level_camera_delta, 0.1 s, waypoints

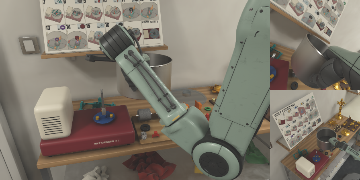R -7 294 668, 9 96 25, 32 -27 91, 0, tips 19 43 149, 26 60 149, 6 61 148, -16 67 145. Base. Camera 562, -1 43 90, 100 3 0

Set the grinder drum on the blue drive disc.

R456464490506491498500t506544478i499477488m500493496r500497499 B500500500
